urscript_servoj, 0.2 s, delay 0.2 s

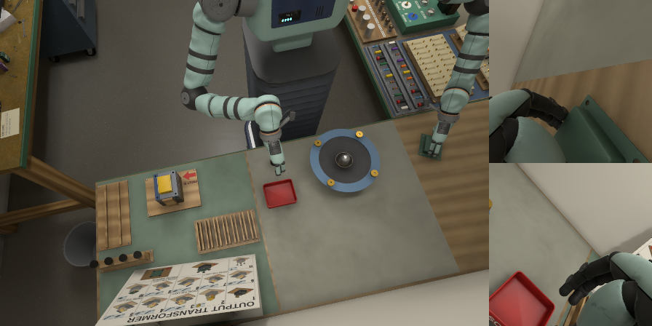R joints 24 31 -34 120 50 -112 85, 428 -149 173, 0 0 -100, 100 0 0, 33, tips 13 17 104, 20 62 105, 5 62 105. L joints 41 75 -90 82 -30 -2 100, 419 454 18, 11 18 -98, -86 52 0, 64, tips 13 -1 105, 18 -78 106, 3 -78 105. Torso joints 382. Base. Camera 779 -264 1097, -38 1 -93, 19 98 -7
servoj([0.4166, 0.5476, -0.5907, 2.0968, 0.8680, -1.9468, 1.4814]) # right
rq_move(152) # right
set_thumb([0.013, 0.017, 0.104]) # right
set_index([0.020, 0.062, 0.105]) # right
set_middle([0.005, 0.062, 0.105]) # right
servoj([0.7106, 1.3064, -1.5685, 1.4316, -0.5278, -0.0352, 1.7533]) # left
rq_move(51) # left
set_thumb([0.013, -0.001, 0.105]) # left
set_index([0.018, -0.078, 0.106]) # left
set_middle([0.003, -0.078, 0.105]) # left
set_torso([0.382])
set_base([0.000, 0.000, 0.0000])

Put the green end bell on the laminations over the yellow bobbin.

servoj([0.4152, 0.5484, -0.5904, 2.0992, 0.8678, -1.9473, 1.4820]) # right
rq_move(150) # right
set_thumb([0.013, 0.017, 0.105]) # right
set_index([0.020, 0.061, 0.106]) # right
servoj([0.8438, 1.4446, -1.6779, 1.6051, -0.4397, -0.0912, 1.7800]) # left
rq_move(97) # left
set_thumb([0.014, -0.022, 0.104]) # left
set_index([0.017, -0.064, 0.106]) # left
set_middle([0.004, -0.071, 0.105]) # left
